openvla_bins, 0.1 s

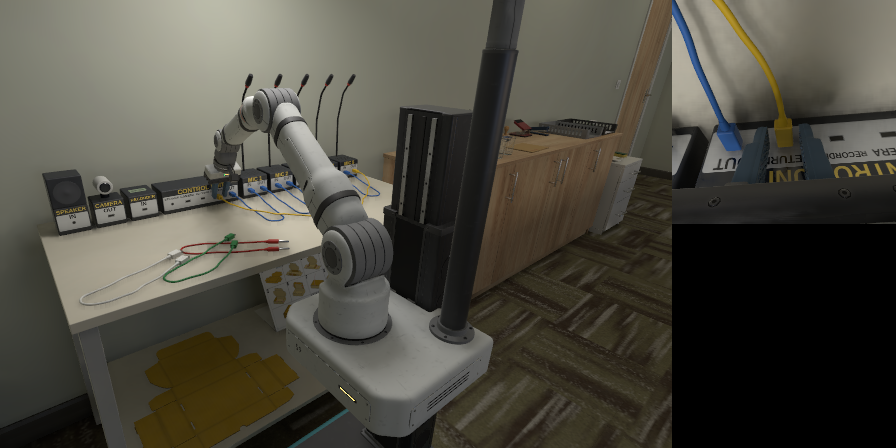R -408 -106 1399, -30 70 65, -77 22 -60, 28. Base. Camera 1301, 3 -92 -38

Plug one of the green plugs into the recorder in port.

129 125 124 128 129 128 64 128 128 128
